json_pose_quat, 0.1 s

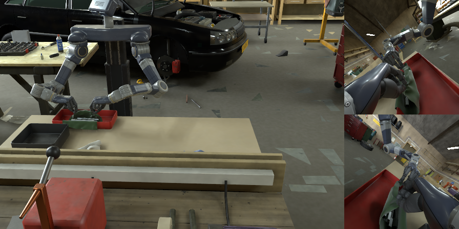R 481 -145 911, -1 44 -90, -1 90 44, 0, tips 16 43 124, 23 53 124, 6 47 125, -10 43 56, -22 42 51. L 481 -18 909, 0 -44 -90, 0 90 -44, 0, tips 13 -44 123, 23 -55 125, 2 -53 125, -10 -43 56, -22 -42 51. Base. Camera 2276 541 1744, -90 -5 -43, -5 100 -1
{"right": {"position": [0.481, -0.145, 0.911], "rotation": [0.002, 0.004, -0.975, -0.224], "gripper": 0.000, "thumb": [0.016, 0.043, 0.124], "index": [0.023, 0.053, 0.124], "middle": [0.006, 0.047, 0.125], "ring": [-0.010, 0.043, 0.056], "little": [-0.022, 0.042, 0.051]}, "left": {"position": [0.481, -0.018, 0.909], "rotation": [0.001, -0.001, 0.974, -0.225], "gripper": 0.000, "thumb": [0.013, -0.044, 0.123], "index": [0.023, -0.055, 0.125], "middle": [0.002, -0.053, 0.125], "ring": [-0.010, -0.043, 0.056], "little": [-0.022, -0.042, 0.051]}, "base": [0.000, 0.000, 0.000]}

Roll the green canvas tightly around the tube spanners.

{"right": {"position": [0.482, -0.146, 0.911], "thumb": [0.019, 0.069, 0.111], "index": [0.021, 0.043, 0.120], "middle": [0.005, 0.034, 0.117], "little": [-0.021, 0.042, 0.051]}, "left": {"position": [0.482, -0.018, 0.909], "thumb": [0.018, -0.068, 0.111], "index": [0.021, -0.044, 0.120], "middle": [0.005, -0.040, 0.118]}}
